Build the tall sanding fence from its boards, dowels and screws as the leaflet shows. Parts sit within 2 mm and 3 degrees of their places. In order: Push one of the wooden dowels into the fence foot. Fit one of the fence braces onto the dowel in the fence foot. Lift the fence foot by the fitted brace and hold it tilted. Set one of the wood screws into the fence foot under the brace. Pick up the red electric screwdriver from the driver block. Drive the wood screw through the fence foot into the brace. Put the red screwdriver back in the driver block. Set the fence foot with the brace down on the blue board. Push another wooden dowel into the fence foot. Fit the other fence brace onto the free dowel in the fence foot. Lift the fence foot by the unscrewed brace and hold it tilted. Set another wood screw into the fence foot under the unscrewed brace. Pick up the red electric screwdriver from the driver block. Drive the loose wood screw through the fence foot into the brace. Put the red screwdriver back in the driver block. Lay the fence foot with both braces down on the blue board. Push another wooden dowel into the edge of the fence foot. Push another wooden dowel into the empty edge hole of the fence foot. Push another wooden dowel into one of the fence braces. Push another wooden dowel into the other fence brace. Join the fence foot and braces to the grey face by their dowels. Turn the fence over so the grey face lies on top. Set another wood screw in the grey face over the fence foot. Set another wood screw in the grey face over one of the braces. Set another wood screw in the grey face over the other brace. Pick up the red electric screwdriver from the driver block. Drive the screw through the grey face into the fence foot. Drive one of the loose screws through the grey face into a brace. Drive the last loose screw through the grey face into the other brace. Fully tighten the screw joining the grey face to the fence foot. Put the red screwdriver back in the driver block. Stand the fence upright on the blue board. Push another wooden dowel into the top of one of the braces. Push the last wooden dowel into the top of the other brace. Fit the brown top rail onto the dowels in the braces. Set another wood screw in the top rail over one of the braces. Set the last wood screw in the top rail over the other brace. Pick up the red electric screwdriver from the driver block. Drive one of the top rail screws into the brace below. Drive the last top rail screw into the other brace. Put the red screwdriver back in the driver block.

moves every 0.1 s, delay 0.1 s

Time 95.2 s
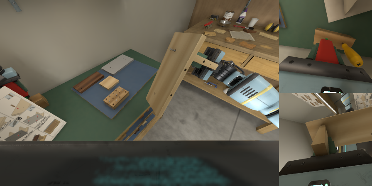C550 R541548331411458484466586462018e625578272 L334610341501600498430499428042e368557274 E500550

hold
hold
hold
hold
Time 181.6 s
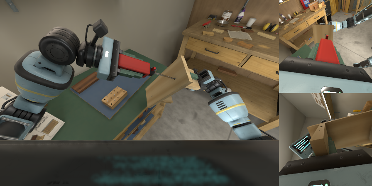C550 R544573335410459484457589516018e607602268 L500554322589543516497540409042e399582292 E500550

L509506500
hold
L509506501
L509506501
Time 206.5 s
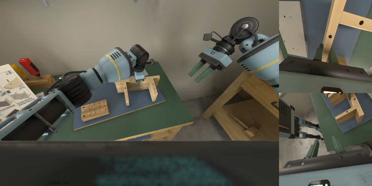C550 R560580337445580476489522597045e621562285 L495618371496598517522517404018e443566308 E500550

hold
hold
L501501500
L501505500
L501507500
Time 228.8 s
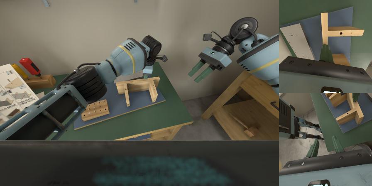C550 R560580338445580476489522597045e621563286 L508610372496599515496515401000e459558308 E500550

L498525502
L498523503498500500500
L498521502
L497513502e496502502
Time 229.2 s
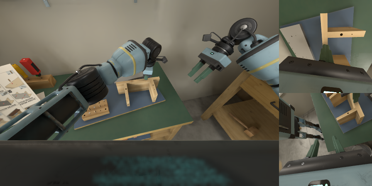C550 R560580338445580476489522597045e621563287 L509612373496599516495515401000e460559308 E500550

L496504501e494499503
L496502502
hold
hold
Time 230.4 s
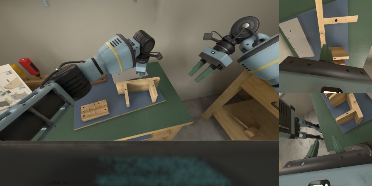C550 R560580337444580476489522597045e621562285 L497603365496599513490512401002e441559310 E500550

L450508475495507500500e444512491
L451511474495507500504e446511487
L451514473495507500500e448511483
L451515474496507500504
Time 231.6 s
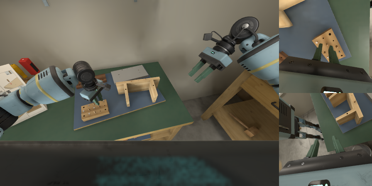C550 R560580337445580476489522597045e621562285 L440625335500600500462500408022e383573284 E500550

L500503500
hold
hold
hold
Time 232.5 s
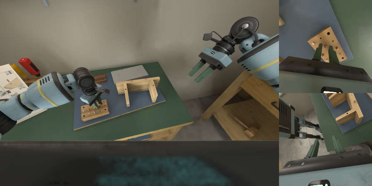C550 R560580337445580476489522597045e621562285 L438631334499600499461499408022e382575283 E500550

L500506500
hold
hold
L500500500500500500478
hold
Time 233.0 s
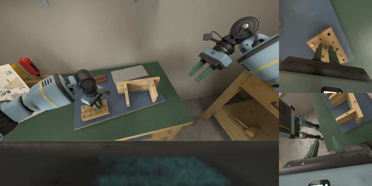C550 R560580337445580476489522597045e621562285 L438633334499600499461499408022e383576283 E500550

hold
hold
hold
hold
L500488500
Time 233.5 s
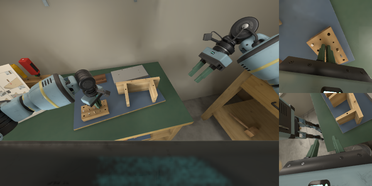C550 R560580337445580476489522597045e621562285 L438633334499600499461499408006e383576283 E500550

L502476501
L512468505501502500500
L523467508502503500500
L534470513503504501500
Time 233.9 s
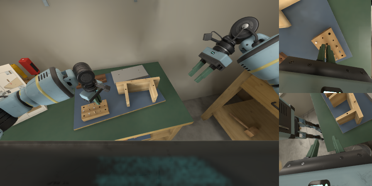C550 R560580337445580476489522597045e621562285 L442622336499600501459500409006e383573285 E500550

L542476516504505501500
L545479517505505501500
L545479517506505501500e536489525
L544479517506505502500e537486524
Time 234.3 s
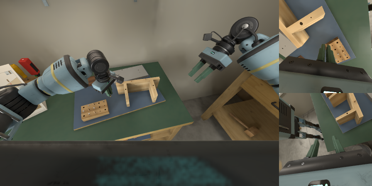C550 R560580337445580476489522597045e621562285 L459612342498600507453505412006e396570296 E500550

L543482517505505501500
L537496516504505501500
L529507515504504501500
L516510509
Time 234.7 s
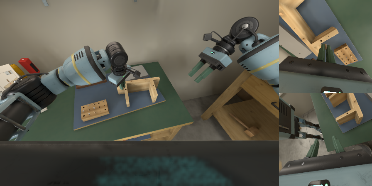C550 R560580337445580476489522597045e621562285 L476607350497599513447510416006e411566304 E500550

L505506503
hold
L499500500
hold
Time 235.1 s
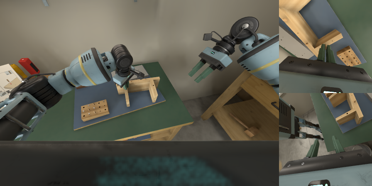C550 R560580337445580476489522597045e621562285 L479609351497599515446511417006e416567305 E500550

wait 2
L498498502500499501500
L497497503501499503500
L498500502
L499504501
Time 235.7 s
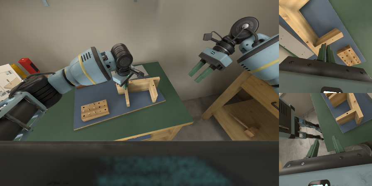C550 R560580337445580476489522597045e621562285 L478609352495599515447510416006e416566306 E500550

L499508502
L500510502
L500507501
hold
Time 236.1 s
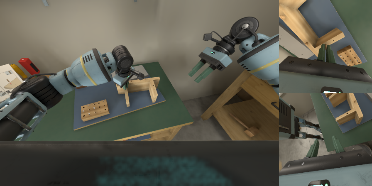C550 R560580337445580476489522597045e621562285 L478611353494599516447510416006e416567306 E500550

hold
hold
L500501500500500500510
hold
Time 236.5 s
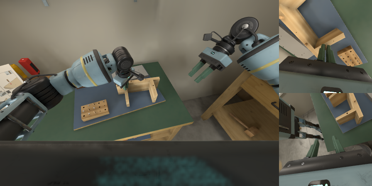C550 R560580337445580476489522597045e621562285 L478612353494599516446510416006e416567305 E500550

hold
hold
L500499500
L500495499
L500490498
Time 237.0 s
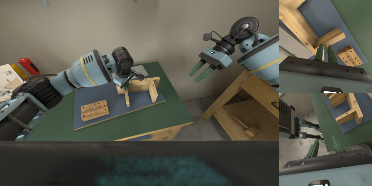C550 R560580337445580476489522597045e621562285 L478612353494599516446510416016e416567305 E500550

L500488498
L501489499
L500493499
L500498500
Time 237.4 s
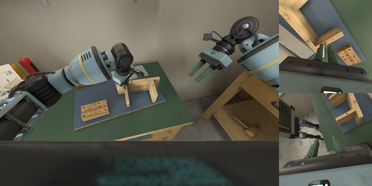C550 R560580337445580476489522597045e621562285 L478608352494599516446510416016e416565306 E500550

hold
L500500500500500500484
hold
L500500500
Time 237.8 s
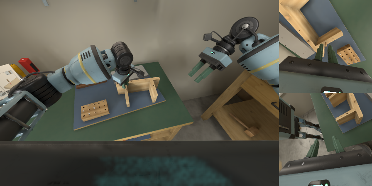C550 R560580337445580476489522597045e621562285 L478607352494599516446510416014e416565306 E500550

hold
L500501500
L500506501
L500512501
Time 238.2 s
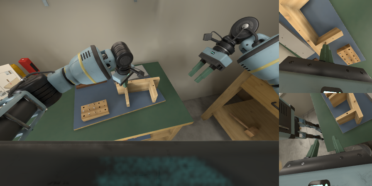C550 R560580337445580476489522597045e621562285 L478607352494599516446510416000e416565306 E500550

L500515502
L500517502
L499521502
L499524503
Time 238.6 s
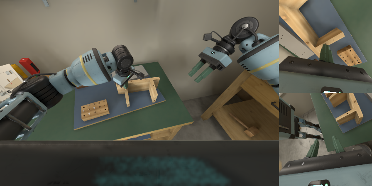C550 R560580338445580476489522597045e621562286 L478611353495598517446511416000e416567306 E500550

L498525503
L497524503
L497524503
L497521502
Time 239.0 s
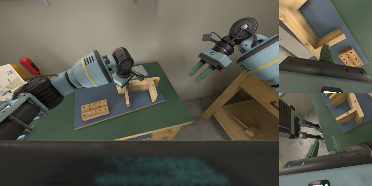C550 R560580338445580476489522597045e620563287 L479613354495598517446512416000e417568306 E500550

L497512501
L497504501
L497502501
hold
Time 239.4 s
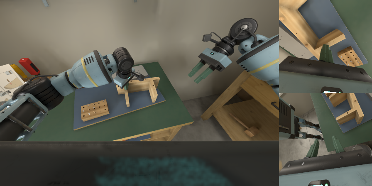C550 R560580337445580475489522597045e620563285 L479612353495599516446511416000e417568305 E500550

hold
hold
hold
hold
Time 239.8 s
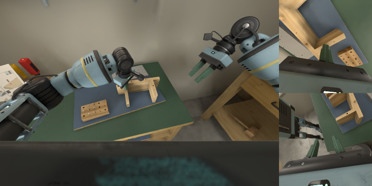C550 R560580337445580476489522597045e621562285 L478612353495599516446511416000e416568305 E500550

hold
L496491496
L490482490498499500510
L476490483497497499507
L464508476496496498510
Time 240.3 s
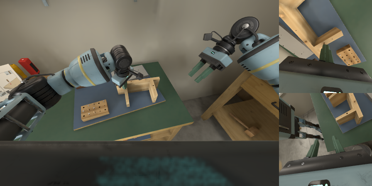C550 R560580337445580476489522597045e621562285 L476608351494599515447510416000e414566305 E500550

L457517473495496497500
L457516474495496498506
L458516474495495498500e459504474
L459516474495495498507
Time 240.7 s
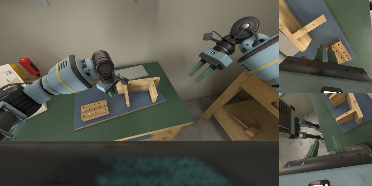C550 R560580337445580476489522597045e621562285 L459613340497600509452506412016e397570296 E500550

L457516474495496498500
L458518475495496498500
L465525478496496499500
L474530483497497499500
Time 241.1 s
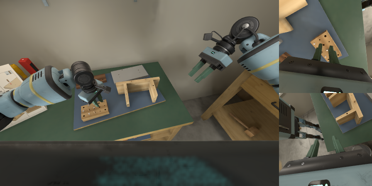C550 R560580337445580476489522597045e621562285 L441620329499600503459502409023e380571283 E500550

L486522491
L496509498499500500500
L501502500
hold
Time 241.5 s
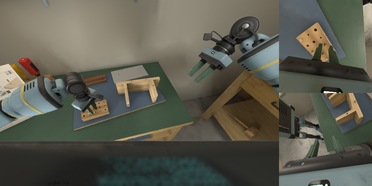C550 R560580337445580476489522597045e621562285 L434628324500600500461500408023e375573276 E500550

hold
hold
hold
L499505501
L499509501
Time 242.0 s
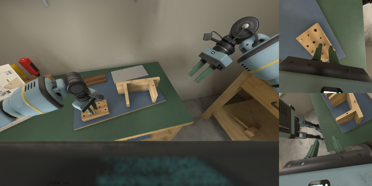C550 R560580337445580476489522597045e621562285 L434628324500600500461500408023e375573276 E500550

L499511500
L500510500
L500506500
hold
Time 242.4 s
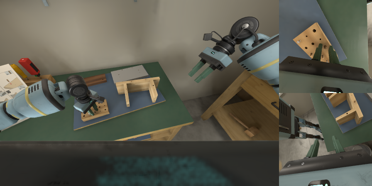C550 R560580337445580476489522597045e621562285 L434633325500600500461500408023e376574276 E500550

hold
L500500500500500500478
hold
hold
hold
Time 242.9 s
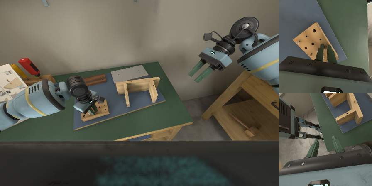C550 R560580337445580476489522597045e621562285 L434633325500600500461500408007e376575276 E500550

hold
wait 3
L500488500
L502474501
L512465505501504501500
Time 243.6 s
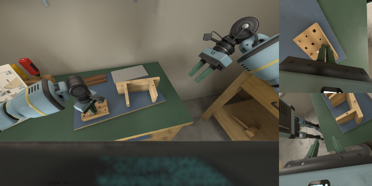C550 R560580337445580476489522597045e621562285 L434631324500600500461500408006e375574276 E500550

L524464509501508501500
L535467515501511501500
L542473518502513501500
L546478519502514501500
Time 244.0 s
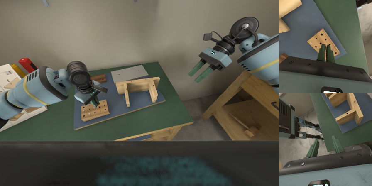C550 R560580337445580476489522597045e621562285 L443616329499600501452501412006e382570285 E500550

L547481519503515501500e539490532
L548483519503515501500
L548486520503515502500
L549488520503515502500
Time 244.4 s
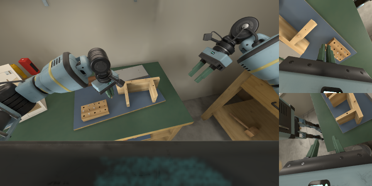C550 R560580337445580476489522597045e621562285 L463607337499600505434503425006e399567298 E500550

L549488520503515501500
L549489520503516501500
L549490521503516502500
L550492521503515503500
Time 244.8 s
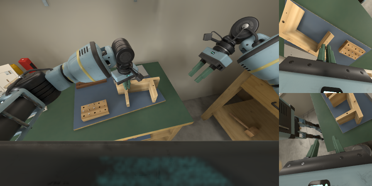C550 R560580337445580476489522597045e621562285 L485602346498600509418503443006e419562307 E500550

L550495521503515502500
L550499521503516502500
L548503521503516502500
L540515519503513502500
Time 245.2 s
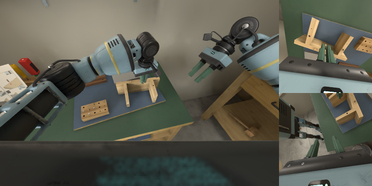C550 R560580337445580476489522597045e621562285 L506600355497599512407502464006e443556310 E500550

L530525517502509502500
L516521511501505501500
L505509504
hold
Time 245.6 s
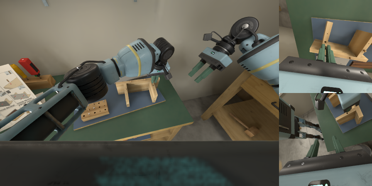C550 R560580337445580476489522597045e620562285 L520608361496599515403499478006e461556307 E500550

hold
hold
hold
hold
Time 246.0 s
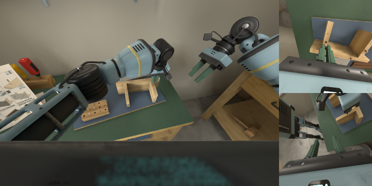C550 R560580337445580476489522597045e621562285 L520608362497599515402500478006e461556307 E500550

hold
hold
hold
L500501498501500501500
L501503496
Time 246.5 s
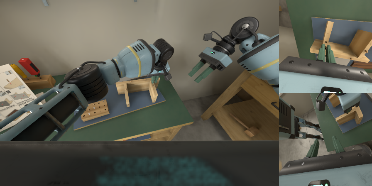C550 R560580337445580476489522597045e621562285 L520608361496599515403500478006e461556307 E500550

L501504497501500501500
L500505499
L500508500
L500510501
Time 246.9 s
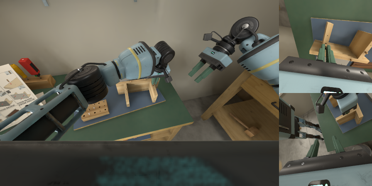C550 R560580337445580476489522597045e621562285 L520610360495598517403499478006e460557307 E500550

L500507501
hold
hold
L500501501
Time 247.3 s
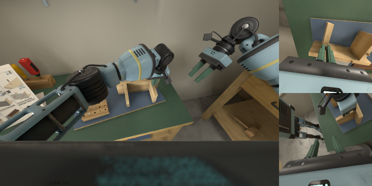C550 R560580337445580476489522597045e621562285 L520613361495599517402499478006e461558307 E500550

L500500501500500500510
hold
hold
hold
